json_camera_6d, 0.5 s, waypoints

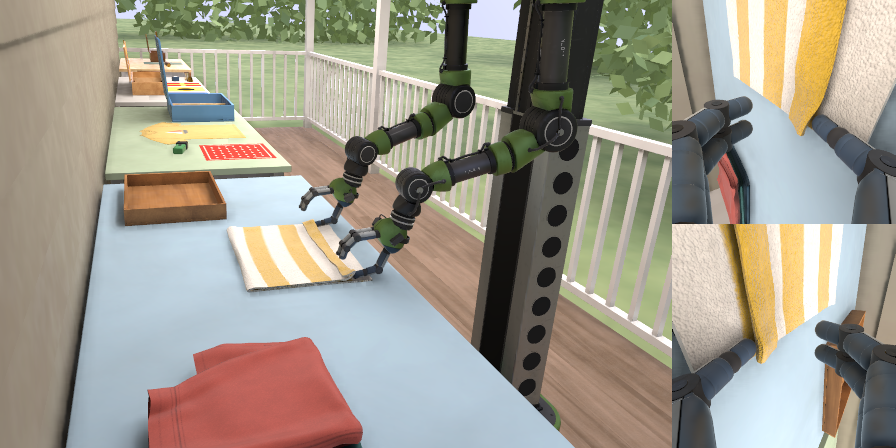R -72 -26 1709, -81 59 -4, -51 -73 -45, 51, tips 0 -34 145, 12 35 146, -12 35 146. L 37 93 1387, -81 59 -5, 51 74 45, 52, tips 0 34 145, 12 -35 146, -12 -35 146. Base. Camera 598, 4 -94 -34
{"right": {"position": [-0.072, -0.026, 1.709], "rotation": [0.295, 0.339, -0.893, -0.512, -0.733, -0.447], "gripper": 0.051, "thumb": [0.000, -0.034, 0.145], "index": [0.012, 0.035, 0.146], "middle": [-0.012, 0.035, 0.146]}, "left": {"position": [0.037, 0.093, 1.387], "rotation": [-0.300, -0.339, 0.892, 0.507, 0.735, 0.450], "gripper": 0.052, "thumb": [0.000, 0.034, 0.145], "index": [0.012, -0.035, 0.146], "middle": [-0.012, -0.035, 0.146]}, "base": [0.000, 0.000, 0.000]}

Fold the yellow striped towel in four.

{"right": {"position": [-0.066, -0.033, 1.708], "rotation": [0.305, 0.330, -0.893, -0.512, -0.734, -0.446], "gripper": 0.056, "thumb": [0.000, -0.039, 0.145], "index": [0.012, 0.035, 0.146], "middle": [-0.012, 0.035, 0.147]}, "left": {"position": [0.042, 0.087, 1.387], "rotation": [-0.301, -0.331, 0.894, 0.516, 0.733, 0.444], "gripper": 0.056, "thumb": [0.000, 0.038, 0.146], "index": [0.012, -0.035, 0.147], "middle": [-0.012, -0.035, 0.147]}, "base": [0.000, 0.000, 0.000]}
